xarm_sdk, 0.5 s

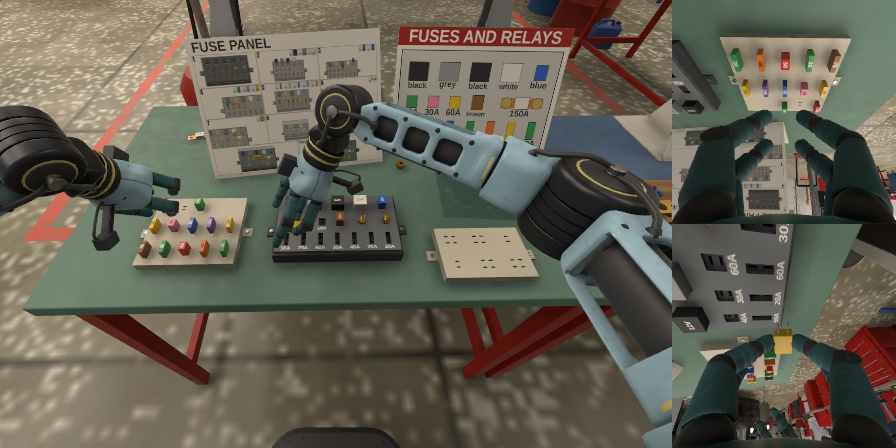R 471 88 118, -21 45 -86, -98 -15 16, 13, tips 18 -15 131, 19 14 130, -19 51 133, -19 -51 133. L 482 306 159, 50 1 -87, -2 100 0, 24, tips 19 20 131, 19 -20 131, -19 -20 131, -19 20 131. Base. Head 0 52. Camera 129 2 542, 62 0 -78, 0 -100 0
right.set_servo_cartesian([471.1, 88.3, 117.6, 169.3, 28.4, -86.5])
right.set_gripper_position(102)
right.move_thumb(18.2, -15.4, 130.6)
right.move_index(18.6, 14.2, 130.3)
right.move_middle(-18.6, 51.5, 132.5)
right.move_ring(-18.6, -51.3, 132.5)
left.set_servo_cartesian([482.3, 306.0, 158.9, 180.0, 30.0, -178.8])
left.set_gripper_position(182)
left.move_thumb(18.7, 20.1, 130.9)
left.move_index(18.6, -20.1, 131.0)
left.move_middle(-18.6, -20.3, 131.1)
left.move_ring(-18.6, 20.5, 130.9)
base.move(0.0, 0.0, 0.0)
head.move(0.0, 51.5)

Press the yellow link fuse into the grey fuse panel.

right.set_servo_cartesian([412.7, 95.0, 181.9, 153.2, 61.2, -94.8])
right.set_gripper_position(0)
right.move_thumb(18.9, -4.4, 126.0)
right.move_index(18.6, -4.0, 122.6)
right.move_middle(-18.6, 51.3, 132.4)
right.move_ring(-18.6, -51.2, 132.5)
left.set_servo_cartesian([482.3, 306.0, 158.8, 179.9, 30.0, -178.9])
left.move_thumb(18.7, 20.5, 130.9)
left.move_index(18.6, -20.4, 131.1)
left.move_middle(-18.6, -20.2, 131.2)
left.move_ring(-18.6, 20.8, 130.9)
base.move(-0.1, -0.1, 0.0)
